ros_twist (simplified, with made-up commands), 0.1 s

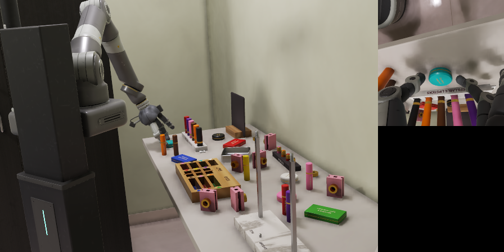R 618 162 32, 26 -36 -89, 83 55 2, 70, tips 0 -48 176, 30 124 157, 0 45 178, -30 125 157. Base. Camera -909 -1161 593, 77 59 -24, 59 -80 -8

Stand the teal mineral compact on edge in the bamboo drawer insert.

twist: {linear: {x: -0.006, y: -0.005, z: -0.015}, angular: {x: 0.00, y: 0.00, z: 0.00}}
gripper: {position: 0.070}
thumb: {thumb_x: 0.000, thumb_y: 0.000, thumb_z: 0.000}
index: {index_x: 0.000, index_y: 0.000, index_z: 0.000}
middle: {middle_x: 0.000, middle_y: 0.000, middle_z: 0.000}
ring: {ring_x: 0.000, ring_y: 0.000, ring_z: 0.000}
cmd_vel: {linear: {x: 0.000, y: 0.000}, angular: {z: 0.00}}
